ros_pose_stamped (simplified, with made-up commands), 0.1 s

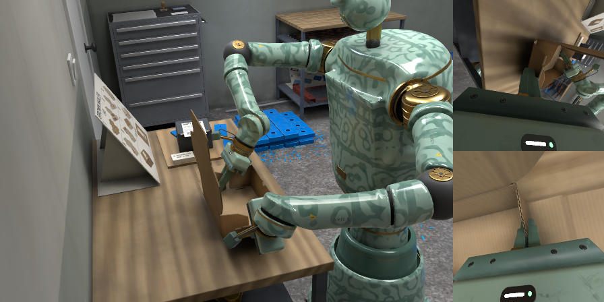R 527 -47 26, 55 2 -83, 0 -100 -3, 2. L 522 289 95, 1 -70 -71, 0 -71 70, 0. Base. Camera 758 1082 736, -20 -87 -46, -97 25 -6
right_pose: {position: {x: 0.5274, y: -0.0474, z: 0.0259}, orientation: {x: -0.957, y: 0.002, z: -0.289, w: 0.013}}
right_gripper: {position: 0.0025}
left_pose: {position: {x: 0.5216, y: 0.2891, z: 0.0953}, orientation: {x: 0.925, y: 0.001, z: 0.003, w: 0.380}}
left_gripper: {position: 0.0000}
base: {forward: 0.0000, left: 0.0000, turn_left: 0.000}

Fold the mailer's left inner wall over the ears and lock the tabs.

right_pose: {position: {x: 0.5275, y: -0.0462, z: 0.0235}, orientation: {x: -0.957, y: -0.006, z: -0.291, w: 0.008}}
right_gripper: {position: 0.0003}
left_pose: {position: {x: 0.5217, y: 0.2463, z: 0.1077}, orientation: {x: 0.924, y: 0.000, z: 0.002, w: 0.383}}
